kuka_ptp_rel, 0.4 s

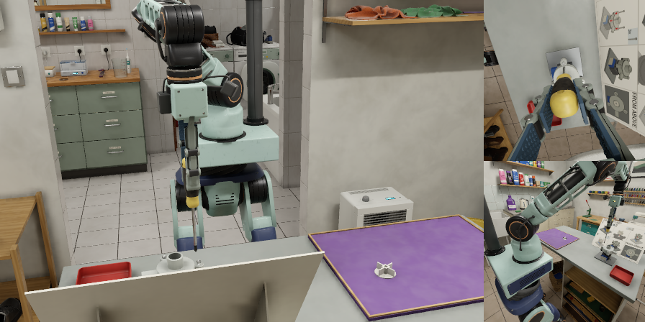R joints 48 48 62 69 -41 85 -88, 589 -164 301, 0 0 -100, 100 8 0, 30. Torso joints 400. Base. Camera 1452 -251 636, -92 20 -34, 22 97 -2

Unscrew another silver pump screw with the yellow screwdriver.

PTP_REL {A1 -2.56, A2 -3.85, A3 -8.79, A4 -0.72, A5 7.19, A6 -2.04, A7 37.78}
GRIP(0.0)
SET_torso({t1 -1.3})
